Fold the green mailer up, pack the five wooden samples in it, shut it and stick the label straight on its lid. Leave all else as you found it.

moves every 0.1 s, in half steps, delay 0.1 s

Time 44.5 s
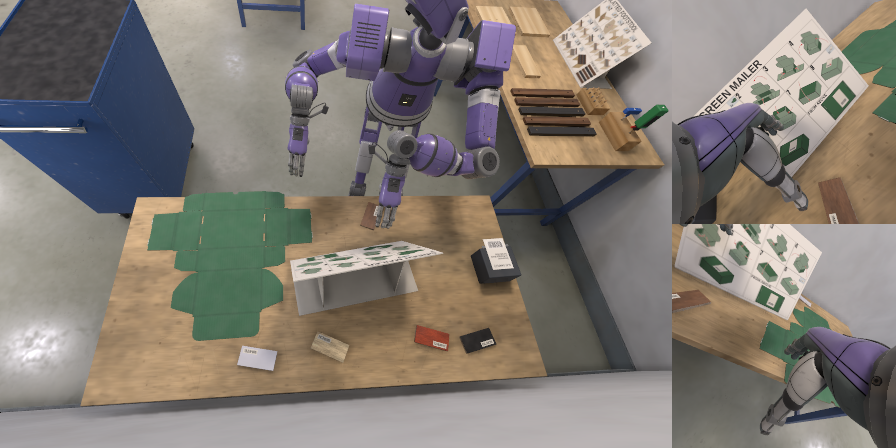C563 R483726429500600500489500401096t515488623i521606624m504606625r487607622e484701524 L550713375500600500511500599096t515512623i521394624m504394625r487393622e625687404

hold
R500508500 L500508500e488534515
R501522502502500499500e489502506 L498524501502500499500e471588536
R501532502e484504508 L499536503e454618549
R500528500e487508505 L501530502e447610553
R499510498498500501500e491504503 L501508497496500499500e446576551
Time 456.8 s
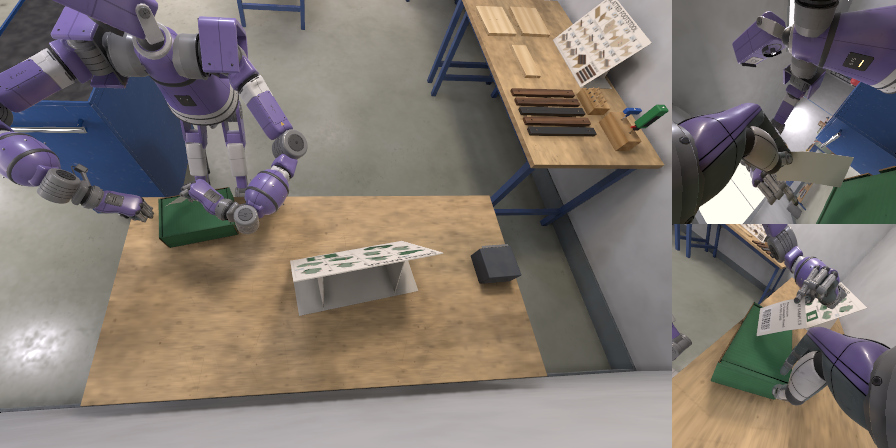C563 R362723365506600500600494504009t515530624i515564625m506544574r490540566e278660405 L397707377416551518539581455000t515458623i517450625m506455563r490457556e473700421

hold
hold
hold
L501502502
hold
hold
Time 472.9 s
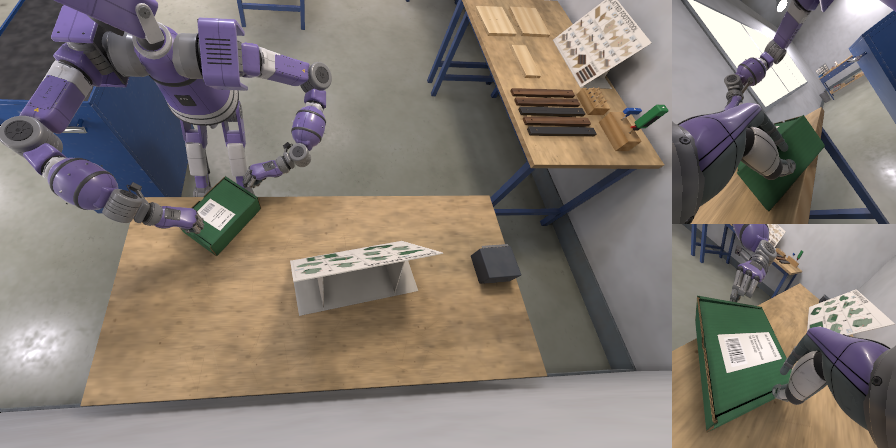C563 R400728358505600501599495516009t515530624i515564626m506544574r490540566e313666388 L435744411448582476574558534007t515469624i515437625m507457574r490460566e492691494

L483502466e505514466
L484500463e504514464
L482500462e502514465
L482500462e500516464
L484500463e498516465
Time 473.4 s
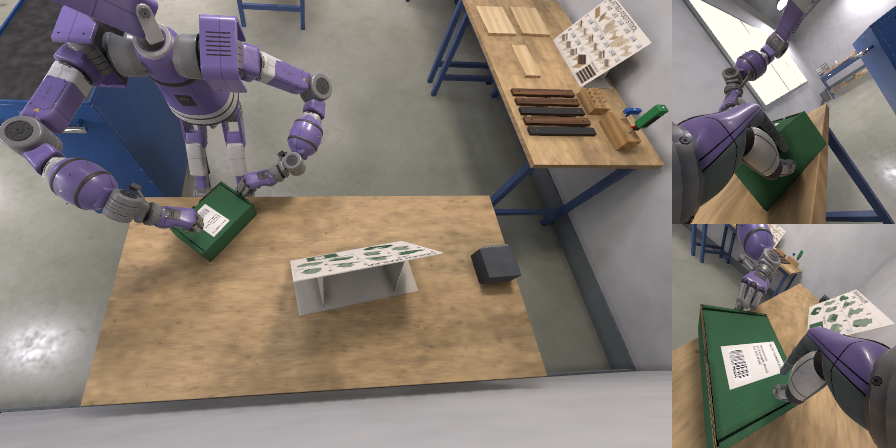C563 R400727358505600501599495516009t515530624i515564626m506544574r490540566e313666388 L430745402448582476574557534006t515469624i515438625m507457574r490460566e493695485

L484500463i500498501e497516467
L483500464
L483500466
L487498471i499498500
L491498480
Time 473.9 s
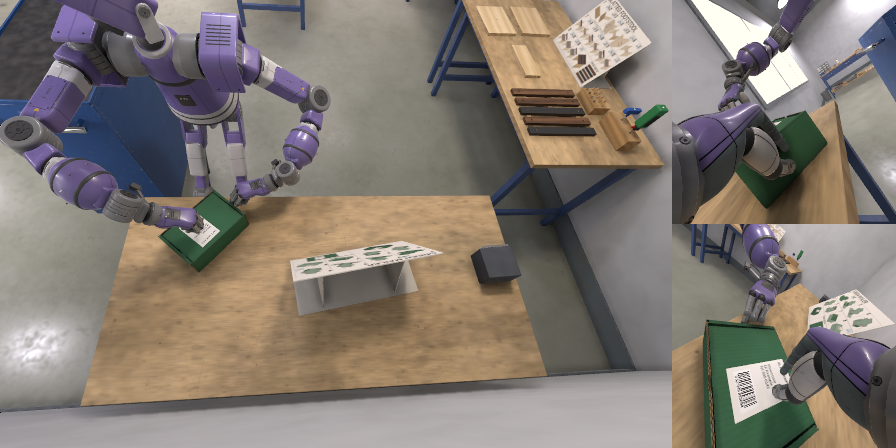C563 R400728358505600501599495516009t515530624i515564626m506544574r490540566e313666388 L425745392448582476575557534007t515469624i516437626m507457574r490460566e492700475

L495500491
hold
L500500500
Li500499500
R502502499
R509504495
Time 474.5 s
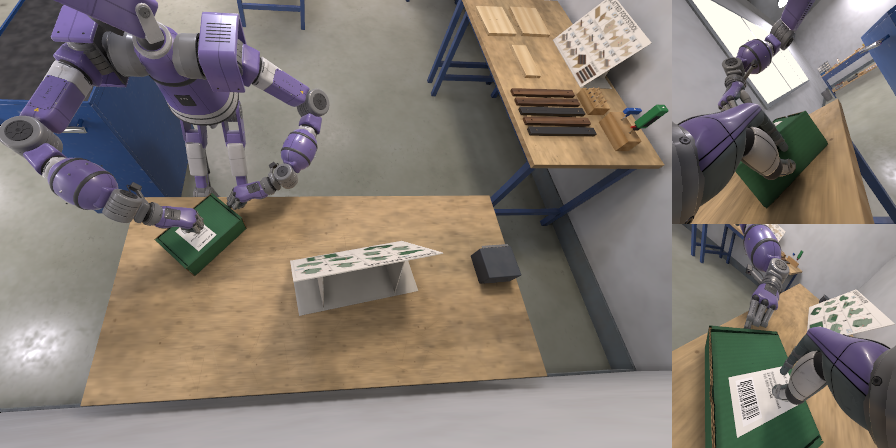C563 R400728358505600501599495516009t515530624i515564626m506544574r490540566e313666388 L424745389448582476574557534007t515469624i515437625m507457574r490460566e491701473

R517508489
R528514483 Li499500500
R534518483
R531520485
R521518488e531506497
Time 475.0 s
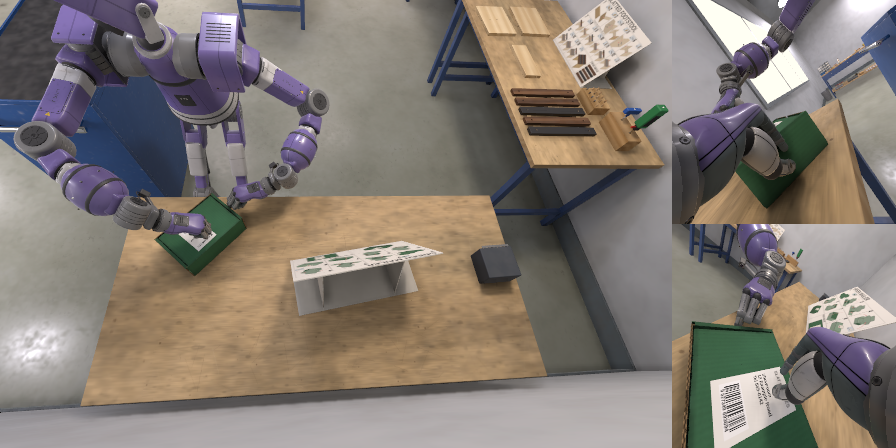C563 R407731354505600501598495517009t515530624i515564626m506544574r490540566e320669387 L424745389448582476574557534007t515469624i515437625m507457574r490460566e491701473

R511520494 Li500501500
R503518497
R500516500
R498514501
R495514504t499500500
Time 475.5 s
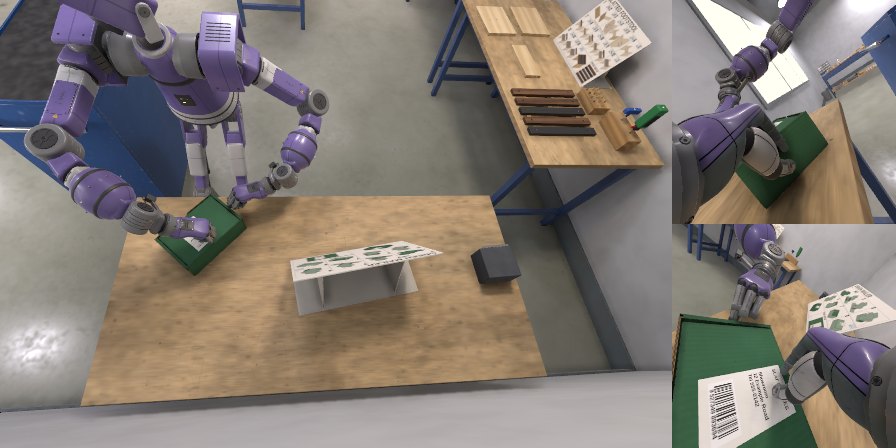C563 R409734353505600501599495516009t516530624i515564626m506544574r490540566e325671387 L424745389448582476574557534007t515469624i515438625m507457574r490460566e491701473

R487514511 Li500499500
R477514519
R467514527t501497501i500499499
R463514528t502496501
R463514528
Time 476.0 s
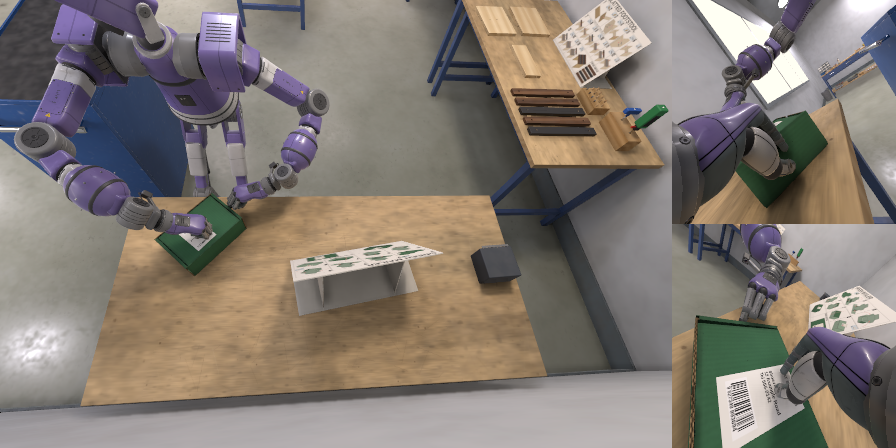C563 R404735357506600500599494516005t512534623i515564625m506544574r490540566e319671387 L424745389448582476574557534007t515469624i515437625m507457574r490460566e491701473

R463512528t504493502
R463512528503500501500t504491502e460494508
R462512529t504491502
R463510528t504490502
R463510526t504490503
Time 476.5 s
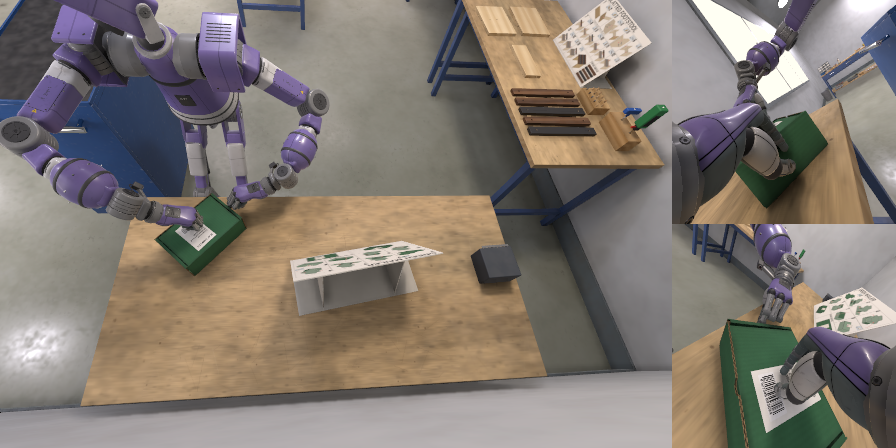C563 R396735364505600500599495516005t514533623i515563625m506544574r490540566e308669389 L424745389448582476574557534007t515469624i515437625m507457574r490460566e491702473

R465510521t504490503
R472510504
R478510487t503491502
R486510473t501491501
R492510467t498491501
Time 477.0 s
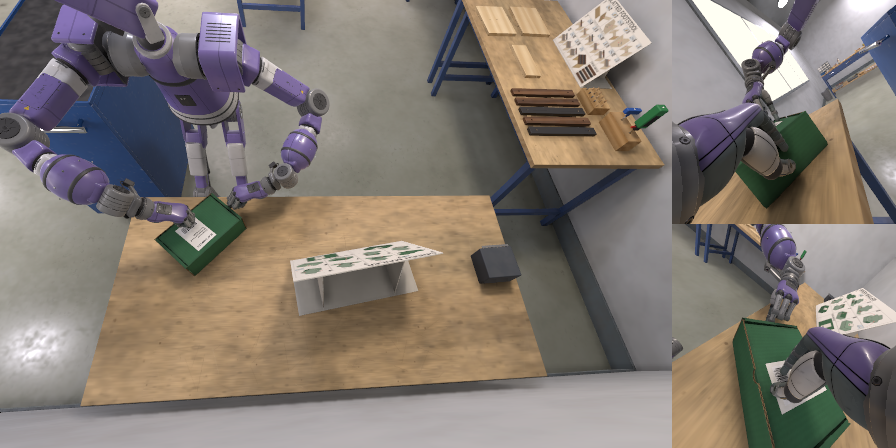C563 R389735365505600501599495516008t520531625i515563625m506544574r490540566e301669392 L424745389448582476574557534007t515469624i515437625m507457574r490460566e491702473

R507510468t495491501
R520510474t493493501
R528510473t492495501e538504488
R532512471t491499500
R534512471t491502500
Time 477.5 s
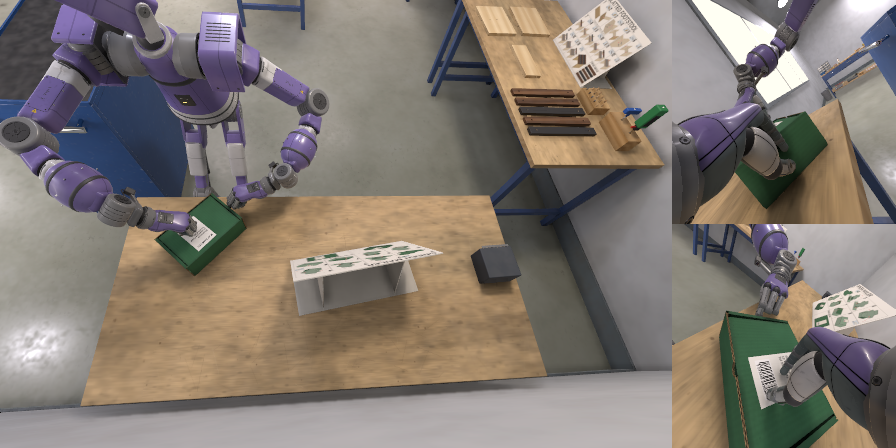C563 R393734358504600501599495516018t520521626i515563625m506544574r490540566e308670389 L424745389448582476575557534007t515469624i515437625m507457574r490460566e491701473

R534514471t491506499
R535514473t492508498
R533514473t492511498
R533514473t493512498
R532514476t494512498
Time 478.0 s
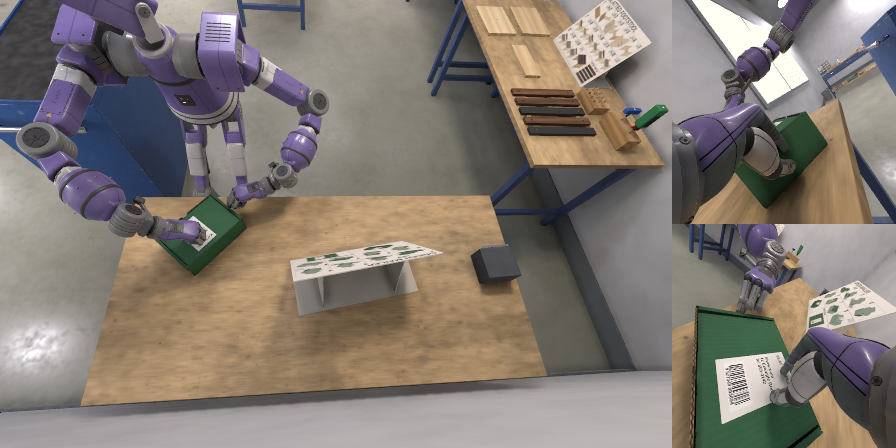C563 R402734350504600501599496516016t515523625i515563625m506544574r490540566e320671387 L424745389448582476575557534007t515469624i515437625m507457574r490460566e491701473

R521514486t494511498
R509514495t495510498
hold
Rt497507498
R502512499t498502498i500504500 Lt500504500i500497500
R502506499t499495499i500510500 L506496504t500509500i500491500
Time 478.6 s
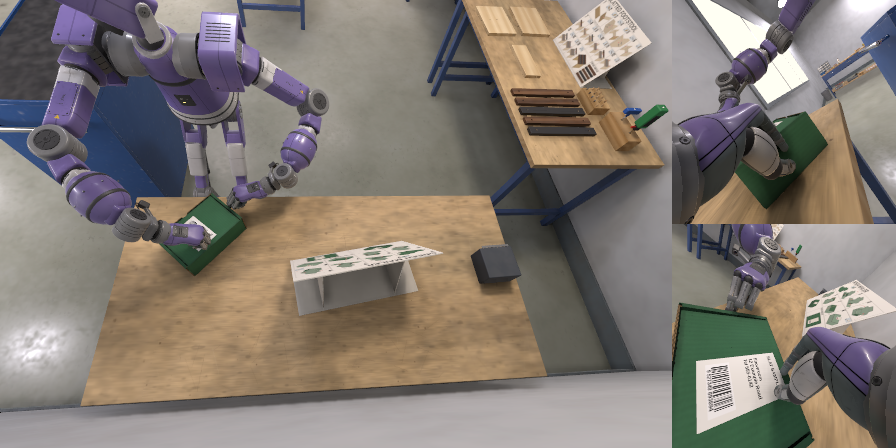C563 R405734348504600501599496516008t512531624i515563625m506544574r490540566e326672387 L424745389448582476574557534007t515469624i515437625m507457574r490460566e491701473

R502494499t499486500i500515501 L510490511t500514500i500486500
R499476498t500478500i500516500 L518480519t500517500i500483500
R494458500t502482501i500511500e486472497 L522468526t500513500i500487500
R481448500t503490501e473464497 L521452529
R467446503t503498501 L518436525
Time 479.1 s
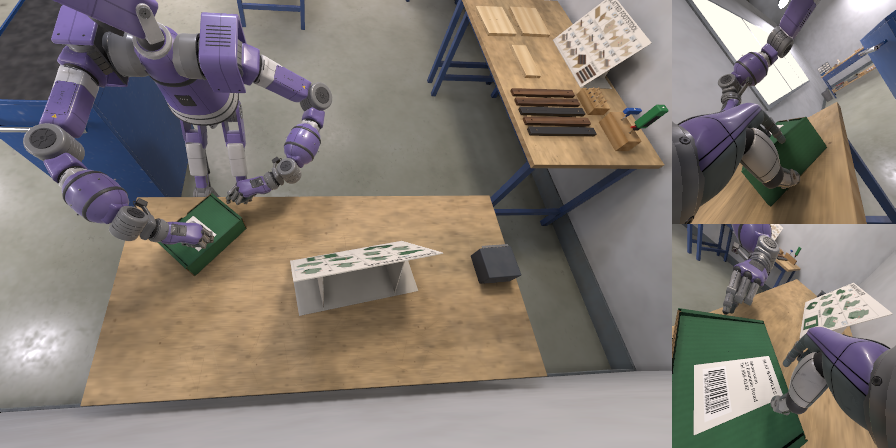C563 R405730347505600501599495516036t512512624i515582625m506544574r490540566e324669386 L428740393448582476574557534035t515487625i515418625m507457574r490460566e494696477

R446446503 L516422522e525438523
R433444503 L513414519e519444523
R427444503 L512414517e510460526
R425446506 L512420517e503472526
R430450506 L509442514e499486520
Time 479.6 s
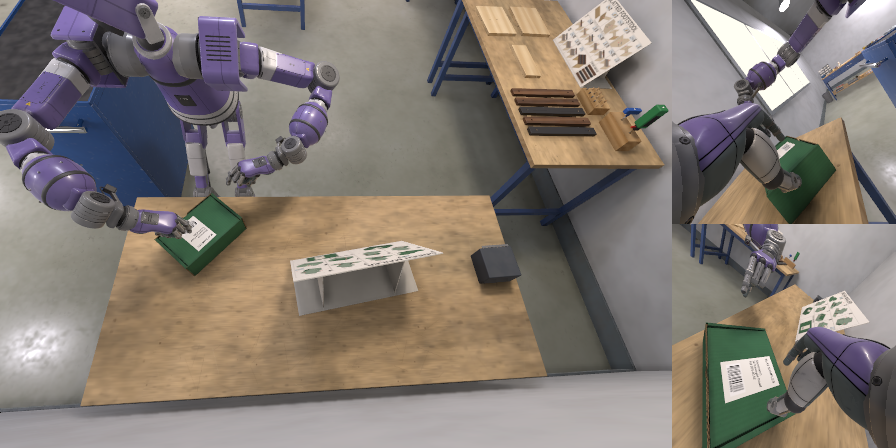C563 R390714348505600501599495516039t515510625i515584625m506544574r490540566e309660388 L432719399448582476575557534039t515490625i515416625m507457574r490460566e499682484

R436454504 L505462509e498494513
R454466502 L503482503
R470478500 L502496499
R485490501
hold
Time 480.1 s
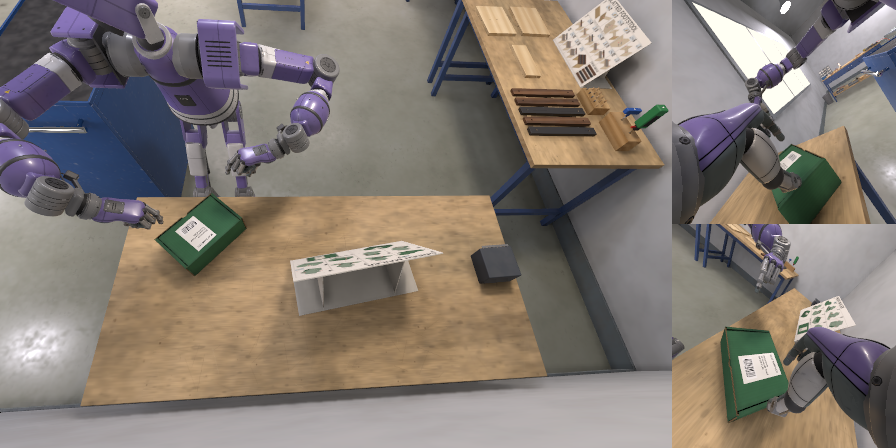C563 R376704350505600501599495516039t515510625i515584625m506544574r490540566e297655392 L433710401448582476574557534039t515490625i515416625m507457574r490460566e499680488

hold
hold
hold
hold
hold
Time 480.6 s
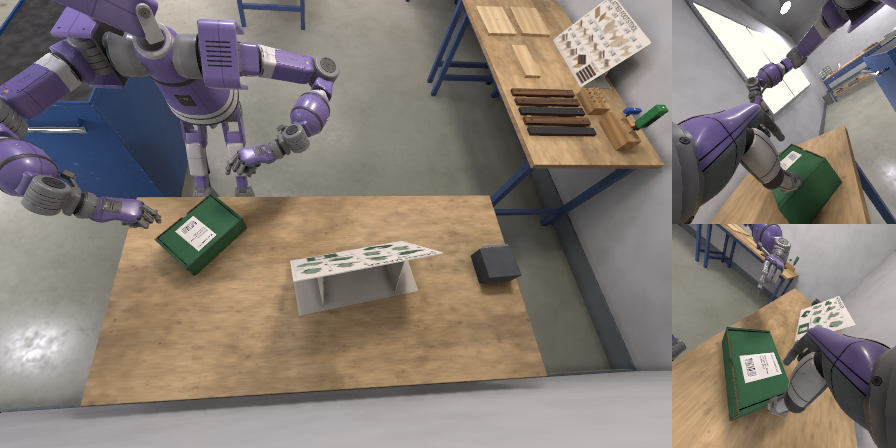C563 R375703350505600501599495516039t515510625i515584625m506544574r490540566e297655393 L434710401448582476574557534039t515490625i515416625m507457574r490460566e499680488

hold
hold
hold
hold
hold
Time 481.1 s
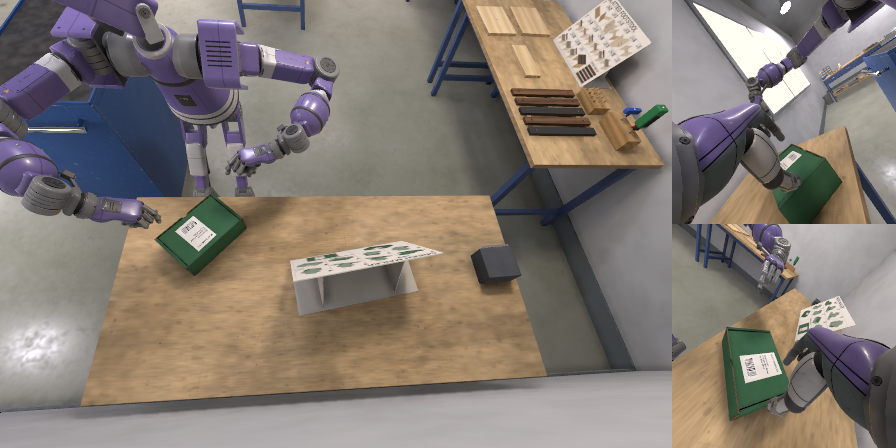C563 R375703350505600501599495516039t515510625i515584625m506544574r490540566e297655393 L434710401448582476574557534039t515490625i515416625m507457574r490460566e499680488

done
